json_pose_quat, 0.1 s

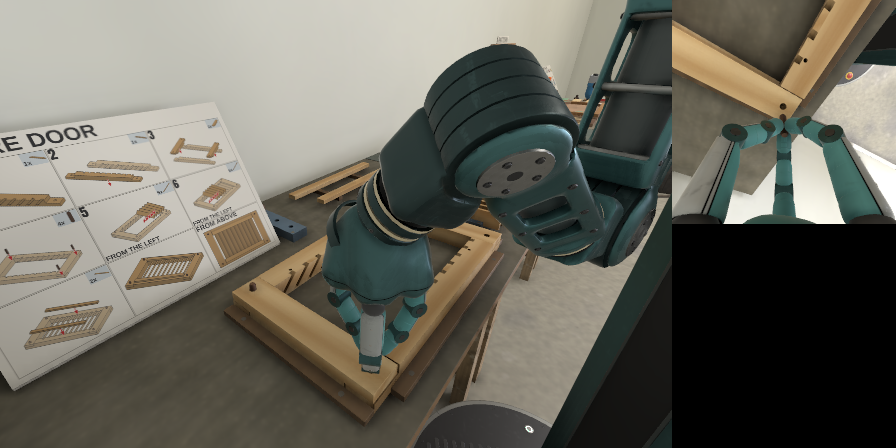R 342 155 84, 0 -1 -100, -85 52 -1, 5, tips 0 -10 151, 9 5 152, -10 6 152. Base. Camera 337 394 357, 15 -86 -48, -99 -16 -2
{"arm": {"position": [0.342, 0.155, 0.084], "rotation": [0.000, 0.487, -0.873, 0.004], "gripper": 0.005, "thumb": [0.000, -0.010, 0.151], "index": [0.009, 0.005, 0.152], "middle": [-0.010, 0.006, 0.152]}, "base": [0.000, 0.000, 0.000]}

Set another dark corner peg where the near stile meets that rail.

{"arm": {"position": [0.342, 0.157, 0.082], "rotation": [-0.001, 0.494, -0.869, -0.002], "gripper": 0.000, "thumb": [0.000, 0.002, 0.145], "index": [-0.006, -0.003, 0.143], "middle": [0.006, -0.003, 0.142]}}
